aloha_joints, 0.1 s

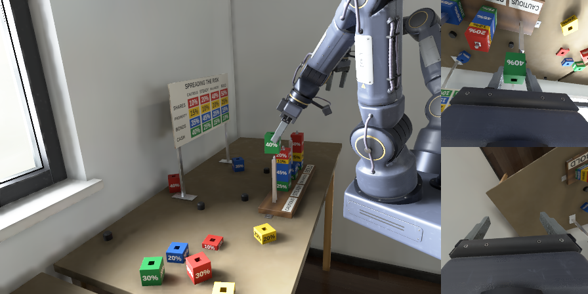R joints 10 30 10 61 -24 79 -8, 578 -330 325, 17 2 -99, -11 99 0, 110. L joints 7 -5 22 135 -58 49 87, 356 261 242, 40 30 -86, -60 80 0, 44. Torso joints 536. Base. Camera -318 910 493, 80 -52 -29, -56 -83 -6
[0.123, -0.084, 0.383, 2.348, -1.013, 0.860, 1.517, 0.40, 0.169, 0.521, 0.167, 1.073, -0.413, 1.374, -0.132, 1.00, 0.536, 0.000, 0.000, 0.000]

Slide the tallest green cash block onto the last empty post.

[0.143, -0.179, 0.322, 2.404, -0.971, 0.758, 1.328, 0.30, 0.169, 0.522, 0.167, 1.072, -0.414, 1.374, -0.132, 1.00, 0.536, 0.000, 0.000, 0.000]
